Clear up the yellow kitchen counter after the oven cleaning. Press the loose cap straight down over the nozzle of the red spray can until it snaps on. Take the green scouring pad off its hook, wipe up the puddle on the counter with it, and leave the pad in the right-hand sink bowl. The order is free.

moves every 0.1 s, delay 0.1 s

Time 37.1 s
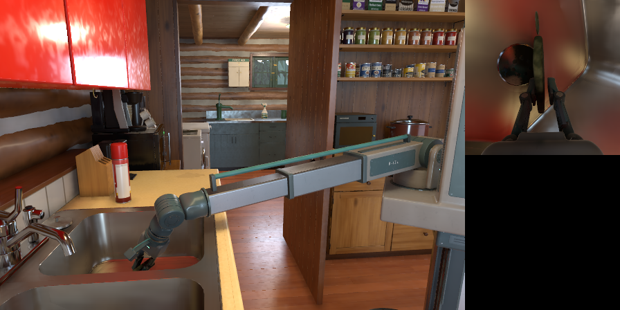C512 R432626448455587521422450537031e481575445

hold
hold
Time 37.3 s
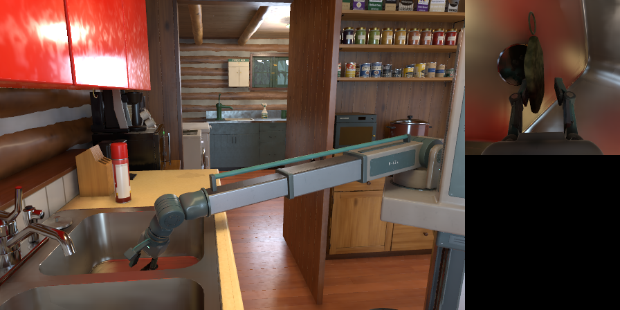C512 R432626448455587521422450537045e481575445

R502500499500500500506
R507499497
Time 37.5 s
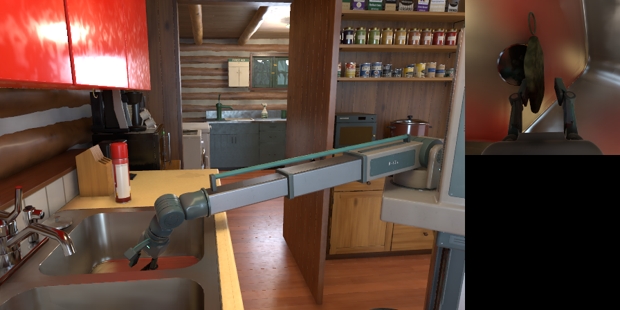C512 R432626448455587521422450537045e481575445

R513497494500500500518
R519489491
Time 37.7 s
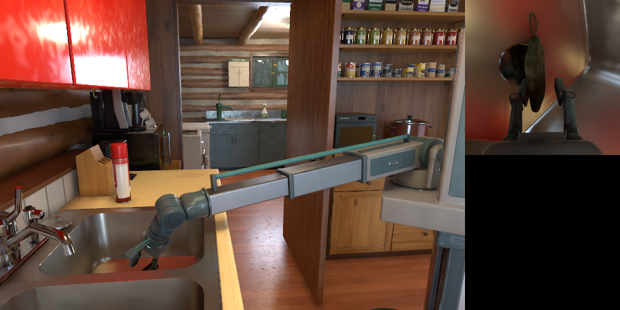C512 R433626447455587521422450537047e481575445

R522478490500500500526
R521461490
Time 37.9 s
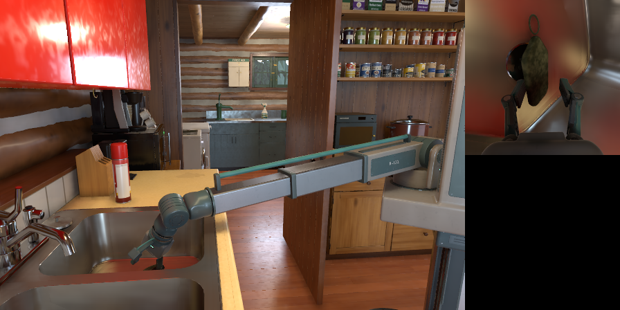C512 R437624445455587521422450537073e486573443

R518447492500500500511
R513436494
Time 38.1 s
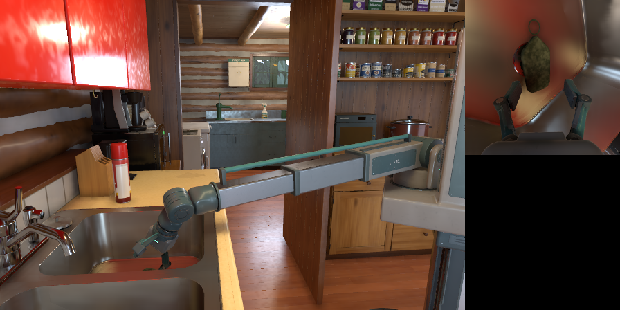C512 R439619444455587521422450537078e487570442

R510432496500500500507
R506430497
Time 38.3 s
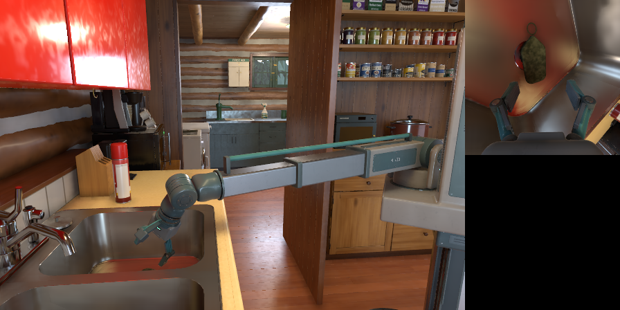C512 R442605443455587521422450537089e490556441

R504430498500500500505
R502431499
